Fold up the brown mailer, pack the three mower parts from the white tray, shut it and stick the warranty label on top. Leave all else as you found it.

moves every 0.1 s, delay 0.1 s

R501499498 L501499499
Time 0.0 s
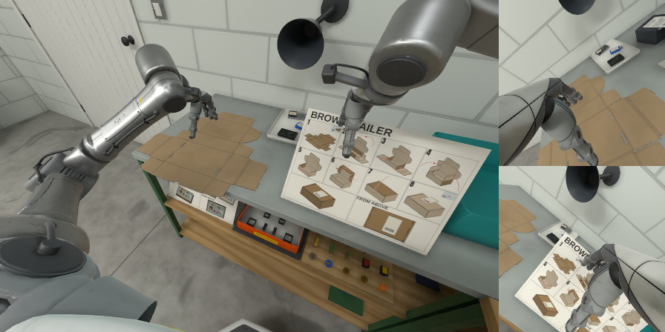C545 R555568341500600500537500593104t509490633i525612635m507613635r489613631e623526279 L463589387500600500463500407103t509510633i525388635m506387635r489387631e390588326 E521544

R501497498 L501497499
R500492499e500494501 L500491498e501493501
R500485499e500486501 L500484498e501485500
R500478498e500480501 L500477498e501479501
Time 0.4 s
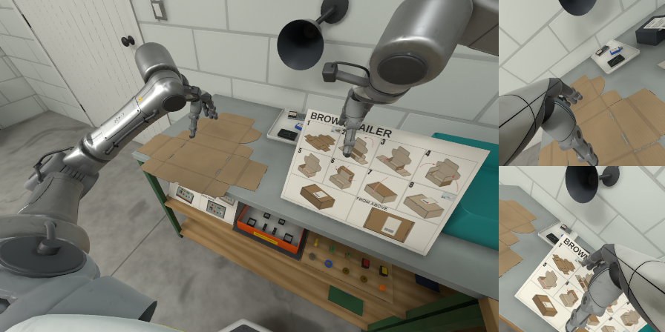C545 R555568341500600500537500593104t509490633i525612635m507613635r489613631e623526279 L463589387500600500463500407103t509510633i525388635m506387635r489387631e390587326 E521544

R501474498e500478500 L501473498e502477503
R501474499e500479500 L501473499e502477503
R501477499e500480501 L500477499e502479502
R500478499e500480501 L500478499e502480501
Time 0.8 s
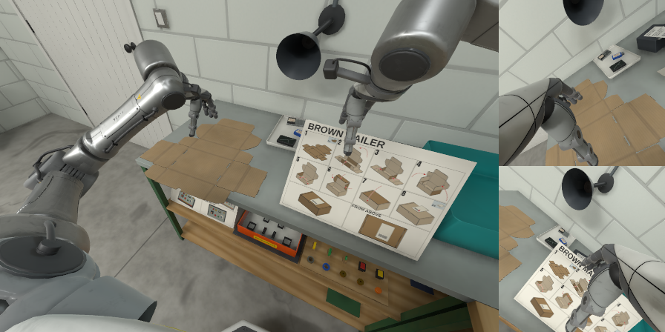C545 R555566341500600499537500593104t509490633i525612635m507613635r489613631e623525279 L463588387500600500463500407103t509510633i525388635m506387635r489387631e390587327 E521544

R500478498e500480501 L500478499e501479501
R500478498e500481501 L501477498e501479501
R501479498e500481500 L501478498e502480501
R501480499e500481501 L501479498e502481501
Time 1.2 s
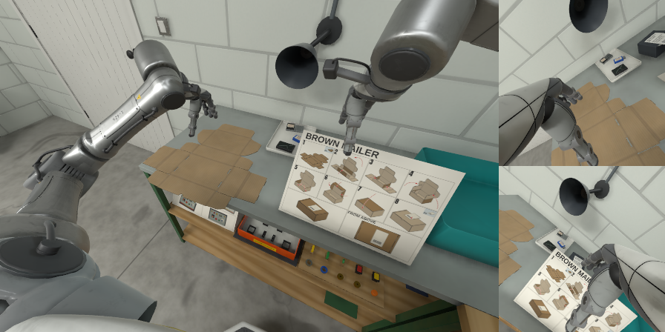C545 R555566341500600500537500593104t509490633i525612635m507613635r489613631e623525279 L463587387500600500463500407103t509510633i525388635m506387635r489387631e390587327 E521544

R501479499e500481501 L500479499e501480501
R500481498e500482501 L500481499e501481500
R500486498e501486501 L501486498e501485499
L501493498
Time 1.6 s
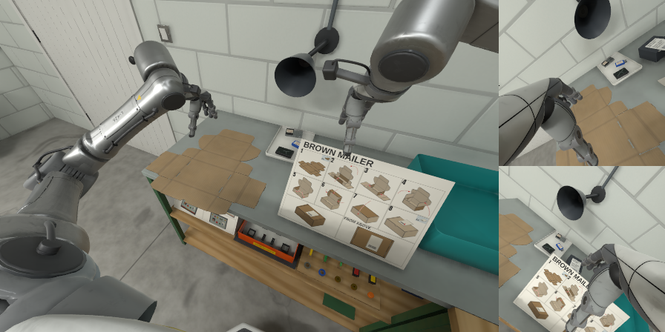C545 R555568341500600500537500593104t509490633i525612635m507613635r489613631e623526279 L463589387500600500463500407103t509510633i525388635m506387635r489387631e390588326 E521544

hold
hold
hold
hold
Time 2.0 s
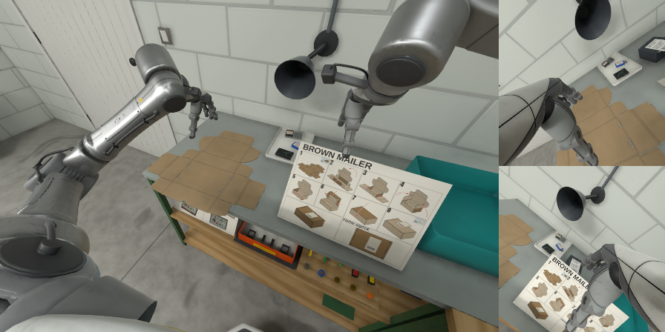C545 R555568341500600499537501593104t509490633i525612635m507613635r489613631e623526279 L463589387500600500463500407103t509510633i525388635m506387635r489387631e390587326 E521544

hold
B500504500
B500510500
B500518499
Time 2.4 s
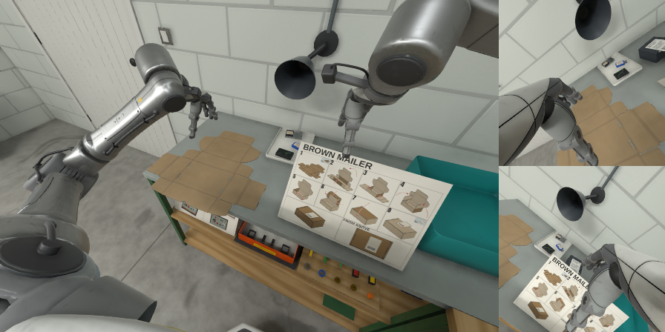C545 R554568341500600500537500593104t509490633i525612635m507613635r489613631e623526279 L463589387500600500463500407103t509510633i525388635m506387635r489387631e390587326 E521544

B500525499
B500532499
B500538499
B500544498
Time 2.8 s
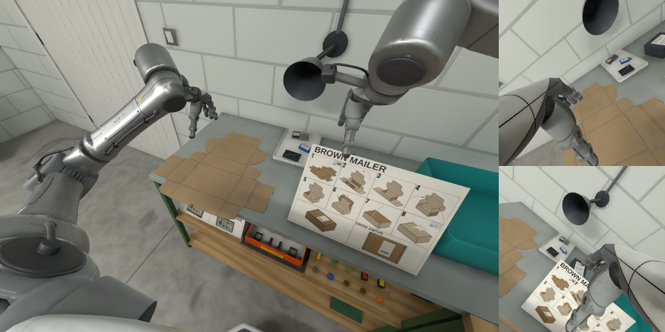C545 R554568341500600500537500593104t509490633i525612635m507613635r489613631e623526279 L463589387500600500463500407103t509510633i525388635m506387635r489387631e390587326 E521544

B501549498
B501554498
B500559498
B500563498
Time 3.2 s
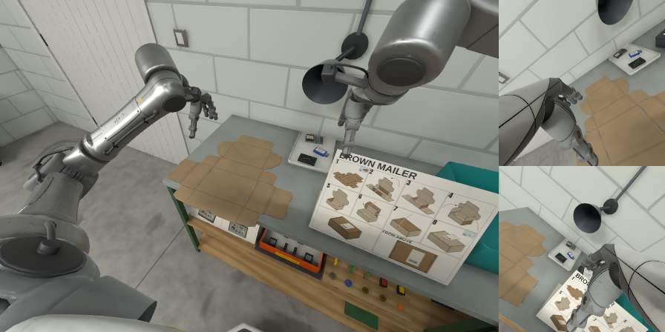C545 R554568341500600500537501593104t509490633i525612635m507613635r489613631e626526278 L463589387500600500463500407103t509510633i525388635m506387635r489387631e393587325 E521544

B500565498
B500567498
B500569498
B501569498
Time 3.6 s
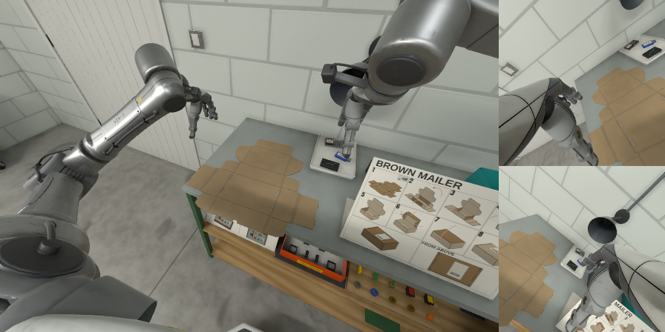C545 R554568341500600500537500593104t509490633i525612635m507613635r489613631e623526279 L463589387500600500463500407103t509510633i525388635m506387635r489387631e390587326 E521544

B501569498
B501568498
B500566497
B500563497
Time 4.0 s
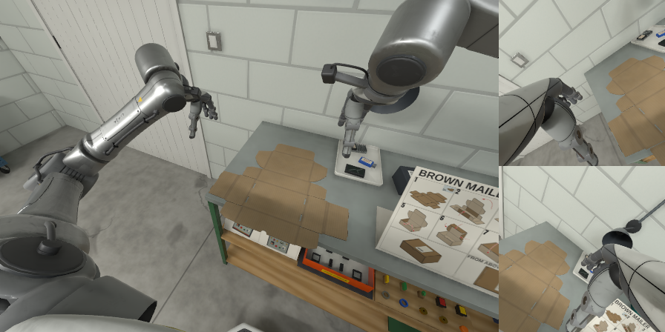C545 R555568341500600499537500593104t509490633i525612635m507613635r489613631e624526279 L464589387500600500463500407103t509510633i525388635m506387635r489387631e391587326 E521544

B500559498
B500555499
B500551498
B501546498
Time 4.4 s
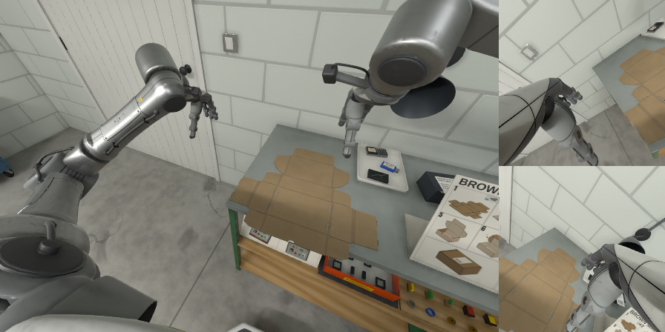C545 R555568341500600500537500593104t509490633i525612635m507613635r489613631e624526279 L464589387500600500463500407103t509510633i525388635m506387635r489387631e391587326 E521544

B501539499
R502499498 B500533499
B500526499
B500519499
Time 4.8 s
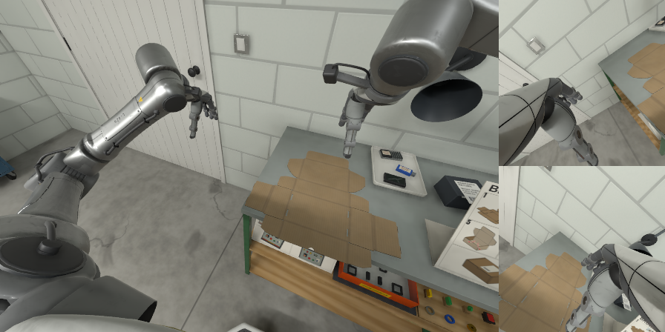C545 R555568341500600499537500593104t509490633i525612635m507613635r489613631e625526278 L464589387500600500463500407103t509510633i525388635m506387635r489387631e392587326 E521544

B500512500
hold
hold
hold
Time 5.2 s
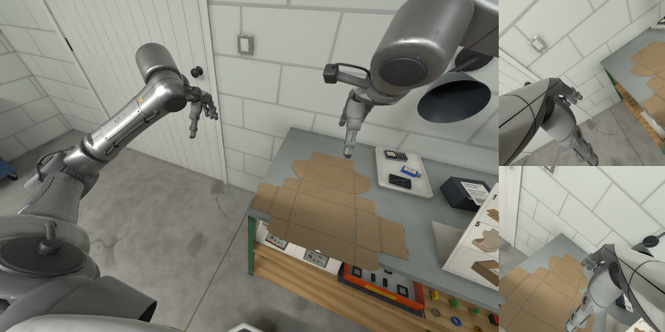C545 R555568341500600500537500593104t509490633i525612635m507613635r489613631e624526279 L464589387500600500463500407103t509510633i525388635m506387635r489387631e390587326 E521544

hold
hold
hold
hold
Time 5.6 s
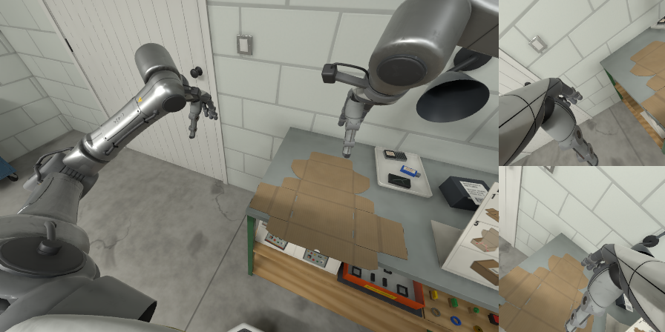C545 R555568341500600500537500593104t509490633i525612635m507613635r489613631e623526279 L463589387500600500463500407103t509510633i525388635m506387635r489387631e390587326 E521544

hold
hold
E492502
E468507
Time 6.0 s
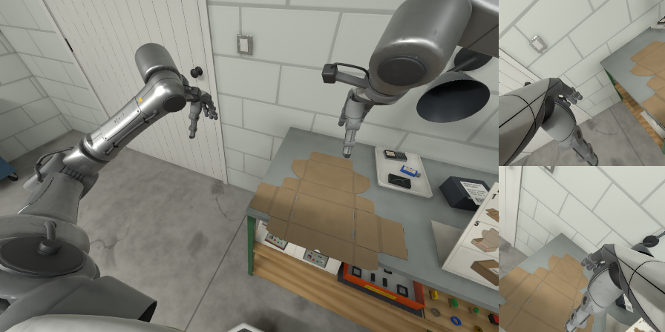C545 R553568342500600500536500593104t509490633i525612635m507613635r489613631e622526281 L461589387500600500465500406103t509510633i525388635m506387635r489387631e388587324 E520544

E436513
E407519
E393521
E399520
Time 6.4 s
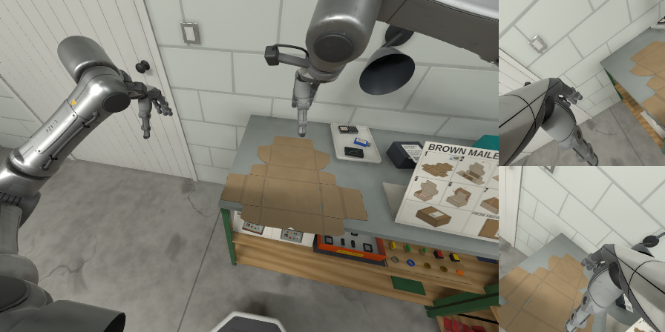C549 R507566355500600500499500600104t509490633i525612635m507613635r489613631e594524324 L405587362500600500501500400103t509510633i525388635m506387635r489387631e361586278 E499549

E425515
hold
hold
hold
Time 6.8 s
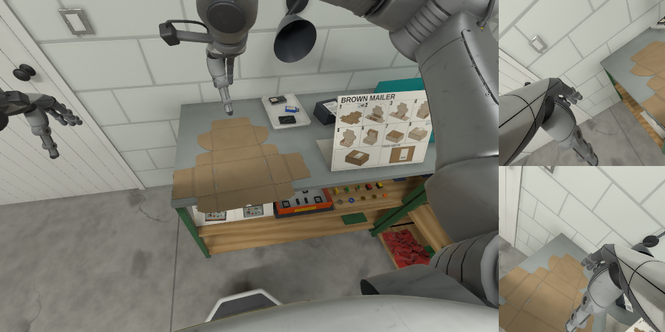C552 R482565355500600500479500598104t509490633i525612635m507613635r489613631e574523341 L381586342500600500521500402103t509510633i525388635m506387635r489387631e354585251 E487551

L501499499
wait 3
Rm500499500
Ri497500500m499484499r500491501
Ri494500500m498457486r499460495
Ri493500499m500442461r500434467
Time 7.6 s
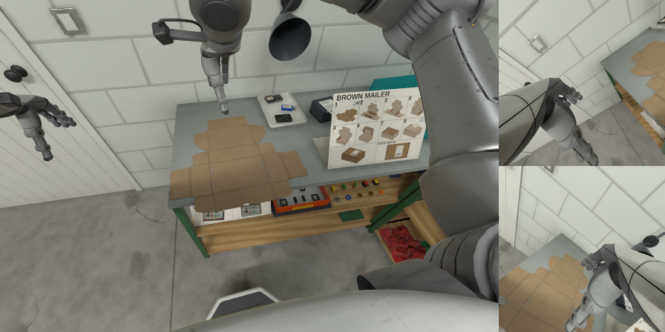C552 R481565355500600500479500598096t509490633i522612635m505591632r488597632e573523342 L380586342500600500521500402103t509510633i525388635m506387635r489387631e354585250 E487551

Ri495500499m501456450r500446446
Rm502480463r502475453
Rr501497474
Rm500499495r501500491
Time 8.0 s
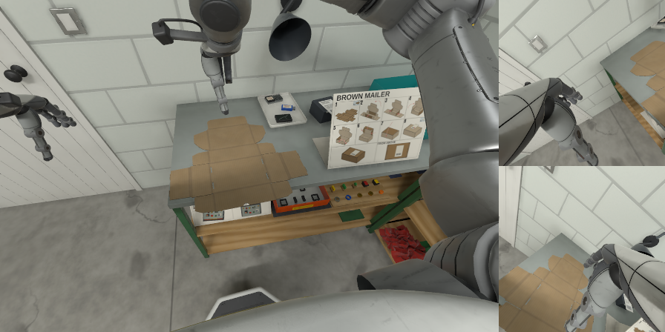C552 R481565355500600500479500598073t509490633i517612634m506547582r489543576e573523342 L380586342500600500521500402103t509510633i525388635m506387635r489387631e354585250 E487551

Rm500500498r500500495
Rr500500498
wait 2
Li499500500m500503500
Li497500500m499521497r499514501
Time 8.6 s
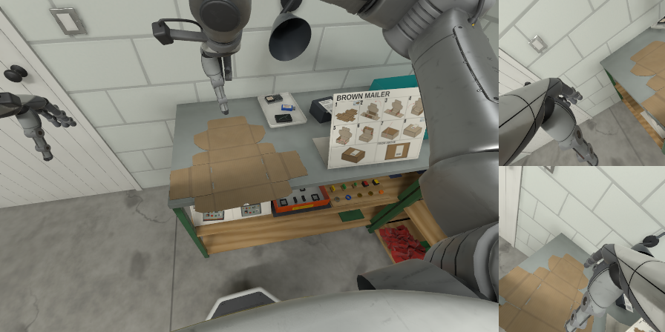C552 R481565355500600500479500598074t509490633i517612634m506547580r489543572e573523342 L380586342500600500521500402103t509510633i525388635m506387635r489387631e354585250 E487551

Li494500500m499551481r499542493
Li493500500m500558455r500564464
Lm501538452r501550446
Lm501513468r502524455
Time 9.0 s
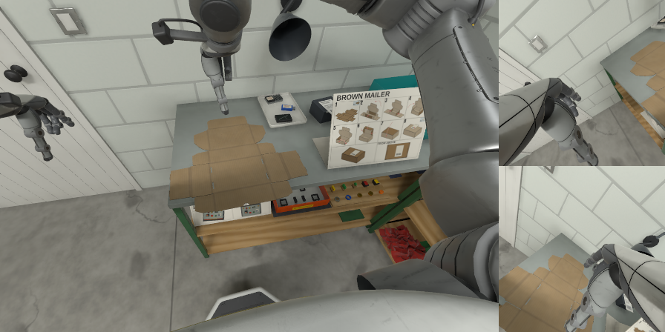C552 R481565355500600500479500598074t509490633i517612634m506547580r489543572e573523342 L380586342500600500521500402076t509510633i518388634m506448602r488446609e354585250 E487551

Lm501502488
Lm500501496r501501493
Lr500499495
Lm500500499
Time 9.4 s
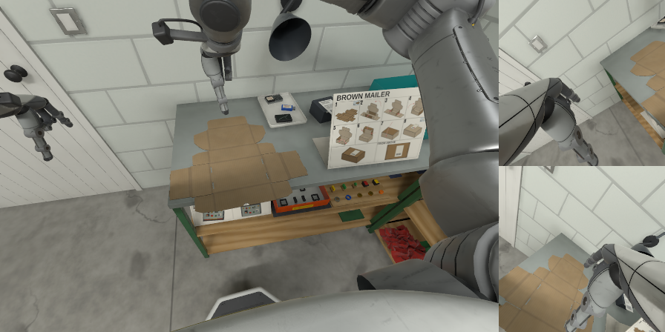C552 R481565355500600500479500598074t509490633i517612634m506547580r489543572e573523342 L380586342500600500521500402072t509510633i517389635m506453581r490457574e354585250 E487551

hold
hold
Le506509507
Le514522514
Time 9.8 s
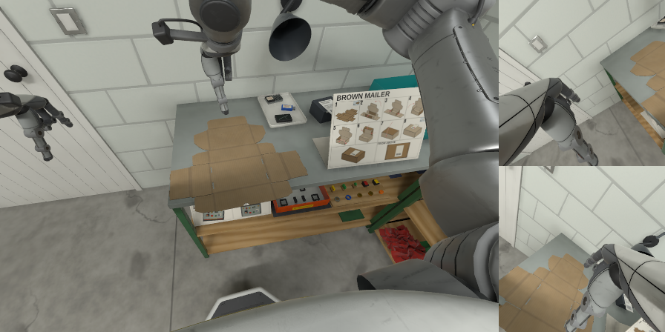C552 R481565355500600500479500598074t509490633i517612634m506547580r489543572e573523342 L380586342500600500522500402073t509510633i517389635m507453580r489457572e354586251 E487551

Le521529520
Le524529523
Le525527523
Le521520520
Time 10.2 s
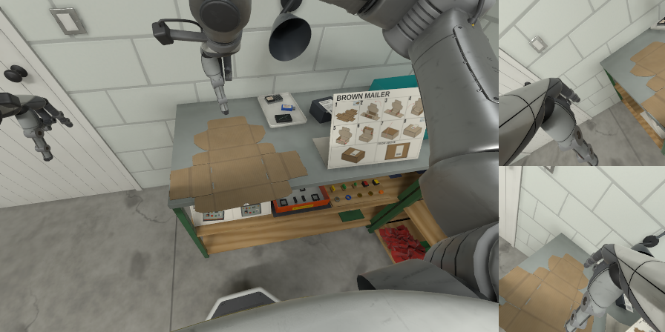C552 R481565355500600500479500598074t509490633i517612634m506547580r489543572e573523342 L380586341501600500521500402073t509510633i517389635m507453580r489457572e364598259 E487551

hold
hold
hold
hold
hold
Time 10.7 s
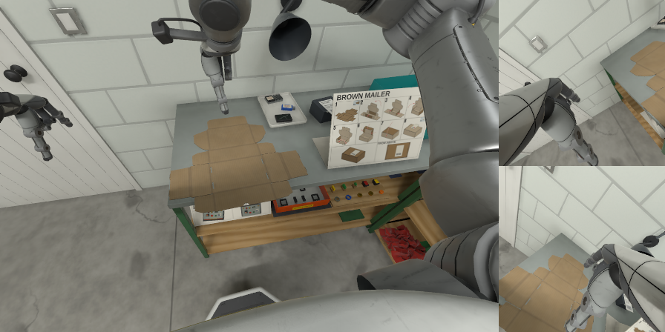C552 R481565355500600500479500598074t509490633i517612634m506547580r489543572e573523342 L380586341500600500522500402073t509510633i517389635m507453580r489457572e366601261 E487551

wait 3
R501500498
R499501496498500502500
R496504491495500505500e502505501
R493507485491500509500e505508501
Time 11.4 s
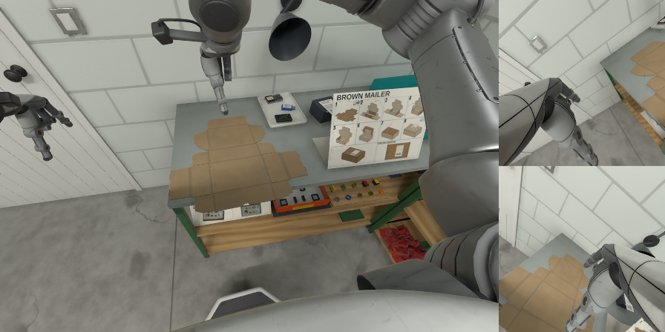C552 R480566353497600496479503598074t509490633i517612634m506547580r489543572e573524342 L380586341500600500522500402073t509510633i517389635m507453580r489457572e366600261 E487551

R490509478486501512500e507510501
R486509472480503516500e509514501
R483507465475504519500e512517501
R481502460470507522500e514518500
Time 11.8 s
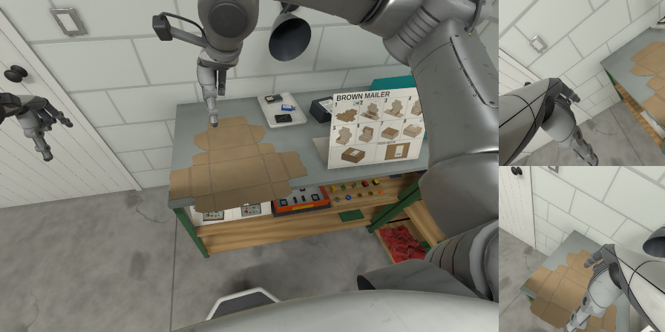C552 R473570340475592471479524595074t509490633i517612634m506547580r489543572e577529342 L380587341500600500521500402073t509510633i517389635m507453580r489457572e366601261 E487551

R480493457464510525500e517521499
R480483457458514526500e518524498
R481471463452517527500e520527497
R483460474446521527500e522531496
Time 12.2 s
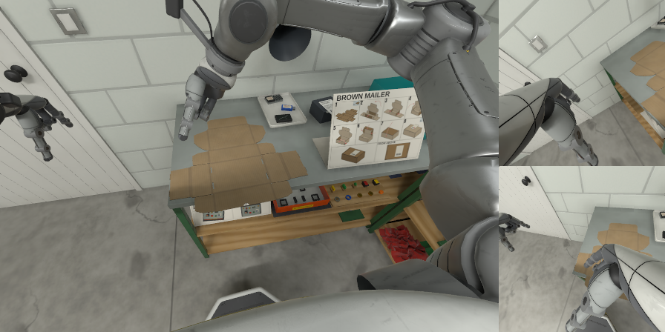C552 R461561322438547437479567571074t509490633i517612634m506547580r489543572e584537341 L380586341500600500521500402073t509510633i517389635m507453580r489457572e366600261 E487551

R487451490440525525500e524531495
R492447510435528523500e523532493 Le500499500
R497447533430530522500e521533492
R502455557426532521500e517535492
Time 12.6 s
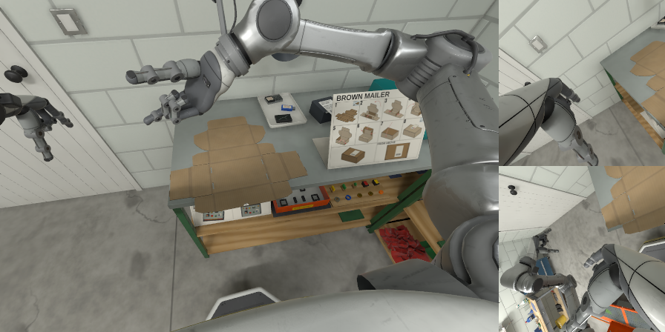C552 R456536326412468464465594502074t509490633i517612634m506547580r489543572e592548338 L380587342500600500521500402073t509510633i517389635m507453580r489457572e366601261 E487551

R506469577424532519500e513533493
R510489590424531518500e505534495
R515514597425531516500
R520539595425531514500
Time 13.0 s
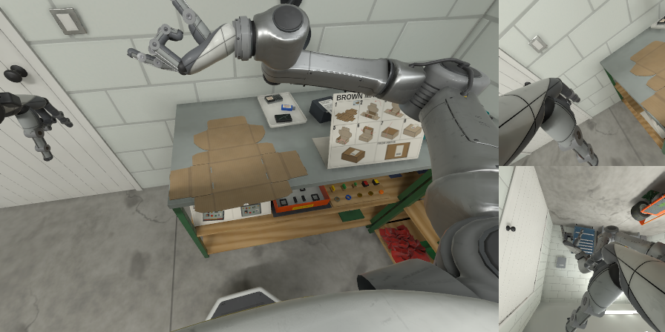C552 R460531367428457554431544443074t509490633i517612634m506547580r489543572e596559336 L380587342500600500522500402073t509510633i517389635m507453580r489457572e366601261 E487551

R525563585427531512500e497532496
R530582571429532510500e495532496
R533597551432532507500e496530495
R535602530436531504500e496526495
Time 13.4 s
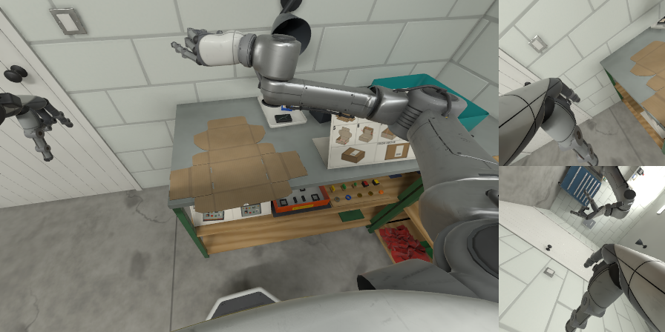C552 R474567399465531588407479471074t509490633i517612634m506547580r489543572e595571334 L380586341500600500521500402073t509510633i517389635m507453580r489457572e366600261 E487551

R535601510440530501500e497522495
R538594495444529499500e500518494
R542579485450529498500
R545559480457529497500
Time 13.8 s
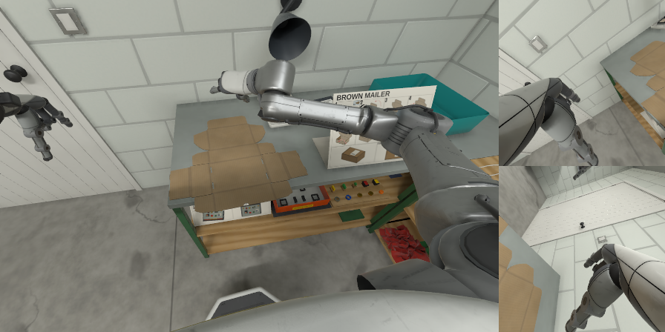C552 R489605399492585551407475526074t509490633i517612634m506547580r489543572e597579331 L380586341500600500522500402073t509510633i517389635m507453580r489457572e366600260 E487551

R546540480464528496500
R543525483472526496500
R538514487478522496500
R531507489484518496500
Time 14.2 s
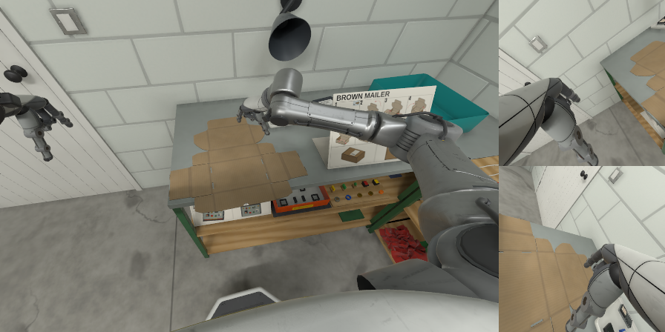C552 R509623388507600501427504569074t509490633i517612634m506547580r489543572e602579328 L380586341500600500521500402073t509510633i517389635m507453580r489457572e366600261 E487551

R523503492489513497500
R513501495494507498500
R506499498497503499500
hold
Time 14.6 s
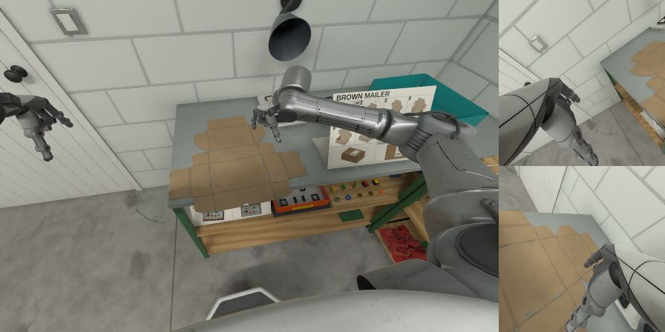C552 R516624386509599489437514576074t509490633i517612634m506547580r489543572e604577327 L380586341500600500521500402073t509510633i517389635m507453580r489457572e366600261 E487551

hold
hold
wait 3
R501498498
hold
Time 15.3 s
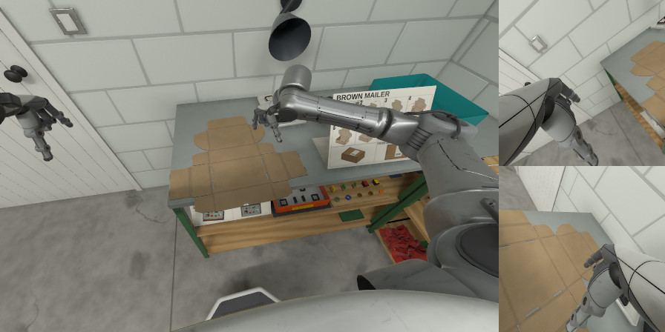C552 R516624386509599489437514576074t509490633i517612634m506547580r489543572e604577327 L380586341500600500521500402073t509510633i517389635m507453580r489457572e366600261 E487551

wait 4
R500499499
R502502500t501504501i500492502 L505502498501501500500t501496501i500502501
R512515505t501507501i499489502 L520514494504505499500t501493501i499506501e495507481
R522528510t501510500i499487501 L536526489508509499500t502490500i500509500e491510464
